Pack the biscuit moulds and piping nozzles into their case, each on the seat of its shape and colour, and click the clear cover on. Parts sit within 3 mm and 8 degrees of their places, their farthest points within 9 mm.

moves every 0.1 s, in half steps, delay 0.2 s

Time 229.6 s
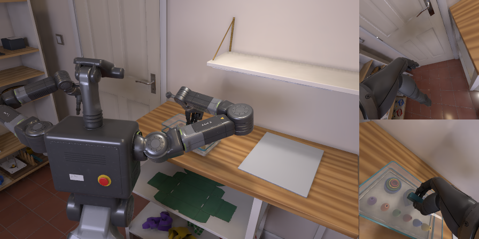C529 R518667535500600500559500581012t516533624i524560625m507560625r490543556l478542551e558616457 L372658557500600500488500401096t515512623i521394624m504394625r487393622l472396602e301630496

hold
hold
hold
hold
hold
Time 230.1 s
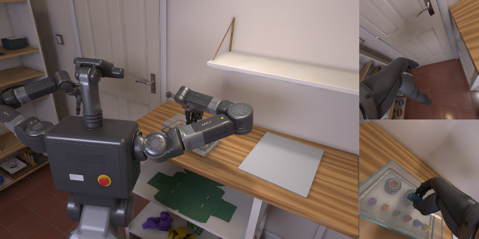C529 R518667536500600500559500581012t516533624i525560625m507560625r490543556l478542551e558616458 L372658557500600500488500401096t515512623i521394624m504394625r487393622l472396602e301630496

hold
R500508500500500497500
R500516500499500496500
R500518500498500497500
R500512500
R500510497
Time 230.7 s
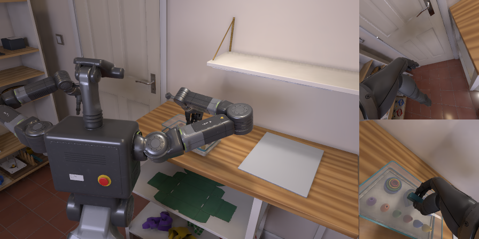C529 R518669536501600499559500581012t516533624i525560625m507560625r490543556l478542551e558617459 L372658557500600500488500401096t515512623i521394624m504394625r487393622l472396602e301630496

R500510497
hold
hold
hold
hold
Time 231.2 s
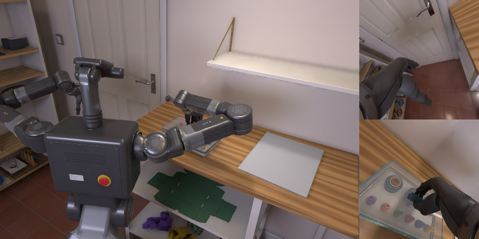C529 R518672536502600499559499581012t516533624i525559625m507559625r490543556l478542551e558617459 L371658557500600500488500401096t515512623i521394624m504394625r487393622l472396602e301630496

hold
R499508498
R499512498
R500518497
R500522497t505533484m498484492
R502526499t505534484
R502530499t504535483i496482493
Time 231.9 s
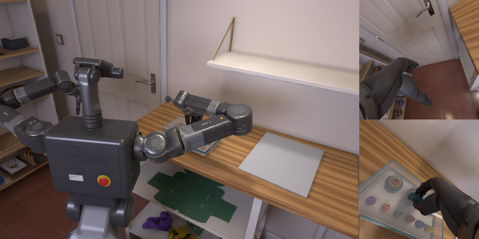C529 R518672536502600500559498581011t516533624i525559625m507559624r490543556l478542551e558618459 L371658557500600500488500401096t515512623i521394624m504394625r487393622l472396602e301630496

R502532499t504536482
R502532499t505537482i496481492m499483492
hold
hold
R502524499
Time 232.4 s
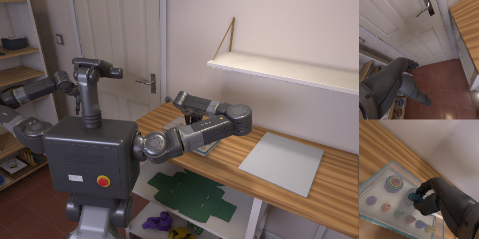C529 R518672536502600501559498581011t515533624i524559625m508559624r490543556l478542551e558618459 L371658556500600500488500401096t515512623i521394624m504394625r487393622l472396602e301630496

R502518499
R502510499
R502504499
R500500500t504536483i497482493m496484493
R499496498
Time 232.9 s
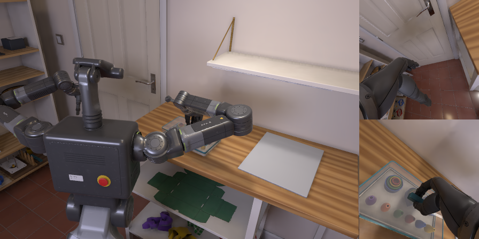C529 R518672536502600500559499581011t516533624i524559625m509559624r490543556l478542551e558618459 L371658557500600500488500401096t515512623i521394624m504394625r487393622l472396602e301630496

R500492500t504535484m498484492
R502492499
Rt504533485i496483493m500485492
R499492498t503532486i496484494m498486493
Rt502530487i496485494m498487494
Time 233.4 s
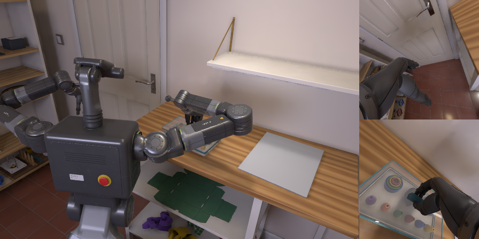C529 R518672536502600499559500581012t516532624i525559625m508559625r490543556l478542551e558618459 L372658557500600500488500401096t515512623i521394624m504394625r487393622l472396602e301630496

Rt503529488
Rt502528488i497486494m498488494
R500496497t501515495i499493497m499494497
R500500497t500501500i501500500m501500500e497492500
R500502497t500499500i500501500m501501500e497496502
Rt500499500i500501500m501501500e498498501
Rt500499500i500502500m500502500
Rt500498500i500503500m500503500
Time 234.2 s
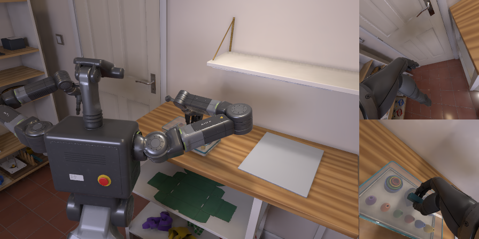C529 R518672536502600499559499581015t515530624i524561626m507561625r490543556l478542551e558617459 L371658557500600500488500401096t515512623i521394624m504394625r487393622l472396602e301630496

R499494498t500492500i500509500m499509500r500499502l501498502
R499484498t500488500i500513500m499513500r500498506l501498503
R502468499t500485500i500516500m499516500r500499505l500498505
R504456495t500484500i500517500m500517500r500499503l500500504
R512452486t500483500i499517500m500517500r500500502l500500502
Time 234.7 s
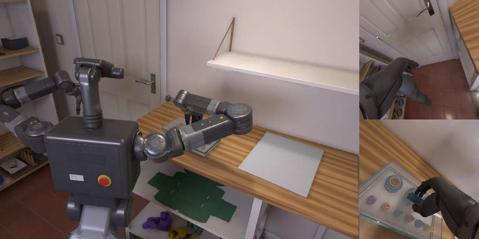C529 R518671536502600499559500581031t515523624i524570626m507570625r490541558l479540553e558617459 L372658557500600500488500401096t515512623i521394624m504394625r487393622l472396602e301630496

R523456474t500486500i499514500m500514500r500500502l501500502
R539468459t500491500r500500502
R557476443501500502500r500500502l500500502
R564484435502500503500r500500502l500500502
R563488434r500500502
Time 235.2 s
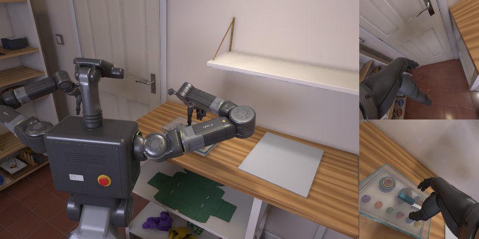C529 R523661531502600499559500581077t515501625i523593626m506593625r490541563l479539557e560618452 L371658557500600500488500401096t515512623i521394624m504394625r487393622l472396602e301630496

R553490444
R539492459500500500500r500499501
R523494477
R510498490
R502498499
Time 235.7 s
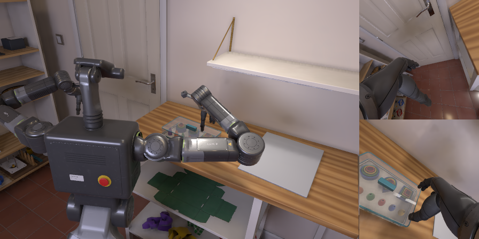C529 R537658517500600501559499581079t515499625i523594626m506594625r490541566l478539559e563635433 L372658557500600500488500401096t515512623i521394624m504394625r487393622l472396602e301630496

hold
hold
hold
hold
hold
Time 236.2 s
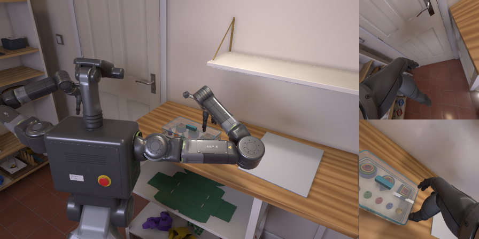C529 R538657515500600500559500581079t515499625i523594626m506594625r490540566l478539559e563636432 L372658557500600500488500401096t515512623i521394624m504394625r487393622l472396602e301630496

hold
hold
hold
hold
hold
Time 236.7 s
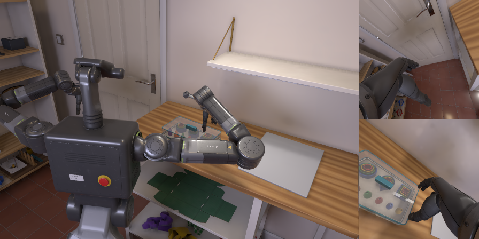C529 R538657515500600500559500581079t515499625i523594626m506594625r490540566l478539559e563636432 L372658557500600500488500401096t515512623i521394624m504394625r487393622l472396602e301630496

hold
hold
hold
hold
hold
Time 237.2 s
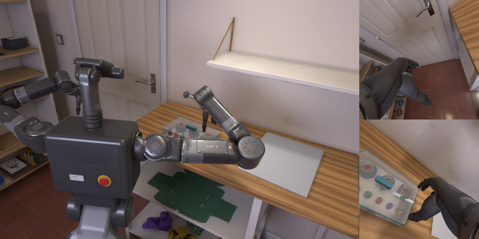C529 R538657515500600500559500581079t515499625i523594626m506594625r490540566l478539559e563636432 L372658557500600500488500401096t515512623i521394624m504394625r487393622l472396602e301630496

done
